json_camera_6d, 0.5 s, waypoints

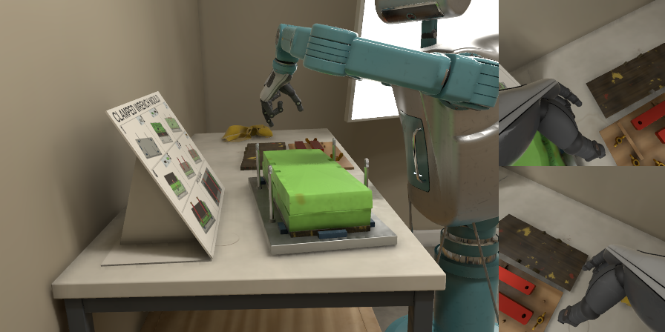R 125 -248 1687, 42 89 -17, -88 45 15, 56, tips 16 1 125, 15 99 126, 6 44 72. L 101 -145 1266, 46 73 50, 88 -45 -15, 53, tips 15 0 124, 15 -94 126, 6 -44 75. Base. Camera 1136, -5 -97 -24
{"right": {"position": [0.125, -0.248, 1.687], "rotation": [-0.205, -0.085, -0.975, -0.883, 0.446, 0.147], "gripper": 0.056, "thumb": [0.016, 0.001, 0.125], "index": [0.015, 0.099, 0.126], "middle": [0.006, 0.044, 0.072]}, "left": {"position": [0.101, -0.145, 1.266], "rotation": [-0.116, -0.512, 0.851, 0.880, -0.451, -0.151], "gripper": 0.053, "thumb": [0.015, 0.000, 0.124], "index": [0.015, -0.094, 0.126], "middle": [0.006, -0.044, 0.075]}, "base": [0.000, 0.000, 0.000]}

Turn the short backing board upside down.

{"right": {"position": [0.142, -0.176, 1.741], "rotation": [-0.224, -0.071, -0.972, -0.865, 0.475, 0.165], "gripper": 0.056, "thumb": [0.016, 0.000, 0.125], "index": [0.015, 0.101, 0.125], "middle": [0.006, 0.044, 0.072]}, "left": {"position": [0.114, -0.074, 1.319], "rotation": [-0.119, -0.514, 0.849, 0.867, -0.471, -0.163], "gripper": 0.053, "thumb": [0.015, -0.001, 0.124], "index": [0.015, -0.093, 0.126], "middle": [0.006, -0.044, 0.074]}, "base": [0.000, 0.000, 0.000]}
